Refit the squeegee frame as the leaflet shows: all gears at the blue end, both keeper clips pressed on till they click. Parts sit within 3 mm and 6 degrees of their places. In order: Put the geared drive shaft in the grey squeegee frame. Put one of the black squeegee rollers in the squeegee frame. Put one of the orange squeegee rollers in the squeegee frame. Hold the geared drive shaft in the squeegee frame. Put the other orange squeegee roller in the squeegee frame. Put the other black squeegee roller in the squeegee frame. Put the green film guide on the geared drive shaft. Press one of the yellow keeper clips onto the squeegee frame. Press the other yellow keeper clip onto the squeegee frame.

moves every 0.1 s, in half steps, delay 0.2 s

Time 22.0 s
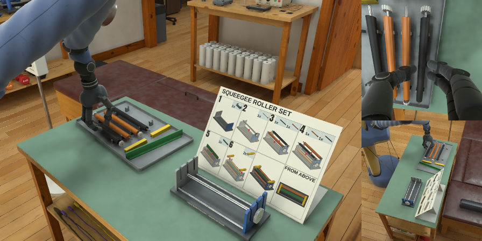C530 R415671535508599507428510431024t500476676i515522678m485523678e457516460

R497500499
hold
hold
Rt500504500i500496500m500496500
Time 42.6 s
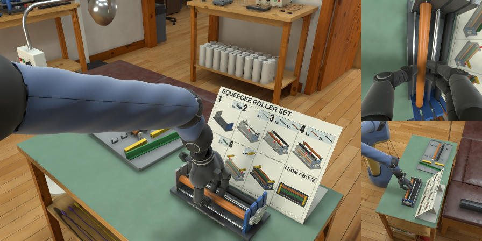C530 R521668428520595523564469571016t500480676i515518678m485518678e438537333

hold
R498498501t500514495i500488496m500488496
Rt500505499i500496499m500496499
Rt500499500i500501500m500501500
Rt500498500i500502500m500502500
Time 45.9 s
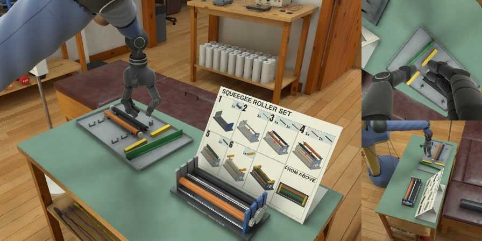C530 R460641510499600499400499507024t500476676i515523678m485522678e461516407

R436518576504432491500e492488588
R435522582505436493500e484484594
R431528588506442495500
R435536586507456496500
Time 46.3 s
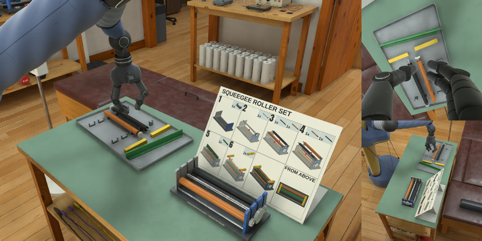C530 R449645524505600501406505465024t500476676i515523678m485522678e462515427

R443546577506474499500
R458546558504490500500
R476540535
R490528516503500501500
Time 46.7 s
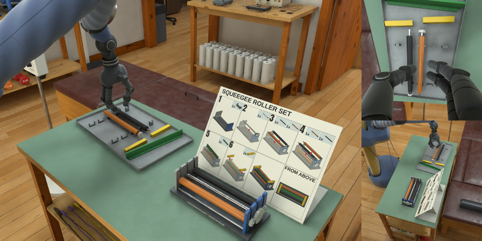C530 R434654545508600506427510432024t500476676i515523678m485522678e457512450

R496518505
R498508501
R499504498
hold
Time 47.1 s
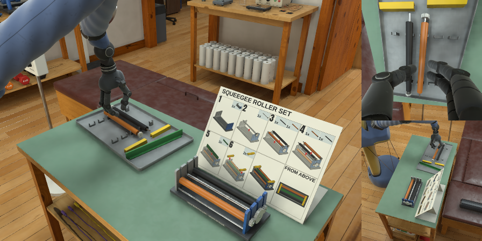C530 R431661550508599506428510431024t500476676i515523678m485522678e456514459

hold
R497498499
hold
hold
hold
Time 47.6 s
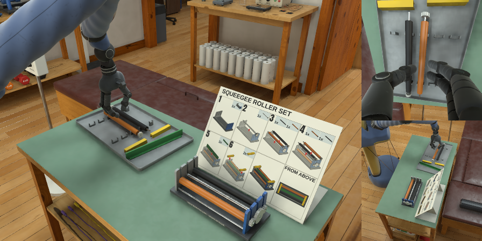C530 R431662550508599507428510431024t500476676i515523678m485522678e456515459

hold
hold
R498496496
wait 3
R499510498
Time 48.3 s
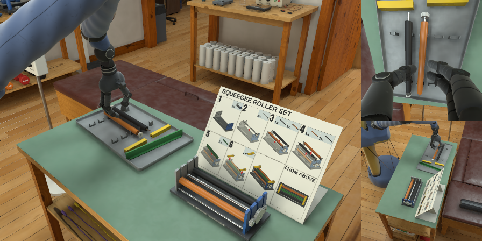C530 R431662550508599507428510431024t500476676i515523678m485522678e456515459

R501528497
R502544499
R503550501
R502542499
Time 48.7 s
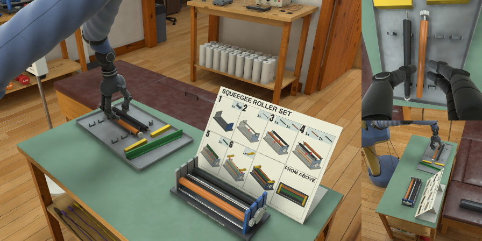C530 R431667550508599507428510431024t500476676i515523678m485522678e457516460

R500528500
R497510499
hold
hold
